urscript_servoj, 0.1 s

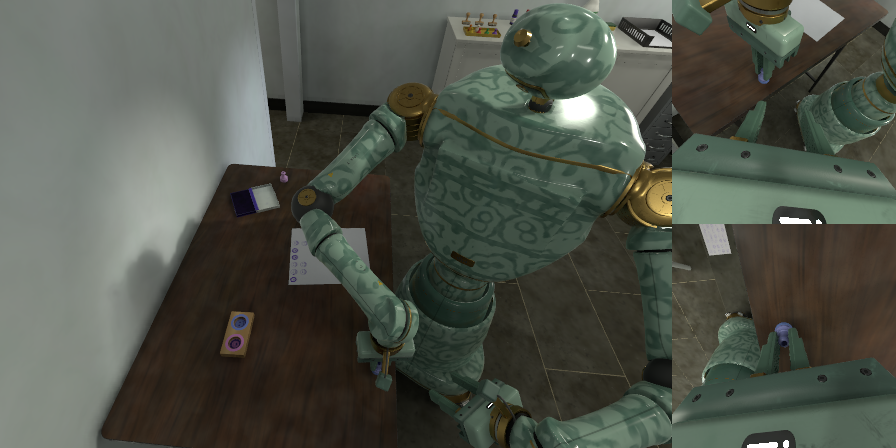R joints 76 18 -90 90 -144 99 5, 467 -45 31, 1 0 -100, 62 -78 1, 14. L joints 51 34 -46 91 129 -99 -42, 460 93 112, -25 -72 -64, -94 34 -1, 50. Torso joints 281. Base. Camera 778 32 816, -56 -38 -73, -58 81 3
servoj([1.3266, 0.3151, -1.5739, 1.5775, -2.5102, 1.7335, 0.0824]) # right
rq_move(222) # right
servoj([0.8859, 0.6020, -0.8072, 1.5857, 2.2442, -1.7211, -0.7353]) # left
rq_move(139) # left
set_torso([0.281])
set_base([0.000, 0.000, 0.0000])

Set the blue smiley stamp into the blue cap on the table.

servoj([1.3249, 0.3171, -1.5772, 1.5788, -2.5130, 1.7293, 0.0854]) # right
rq_move(255) # right
servoj([0.8891, 0.6026, -0.8074, 1.5876, 2.2462, -1.7222, -0.7321]) # left
set_torso([0.280])
set_base([0.000, 0.000, 0.0003])
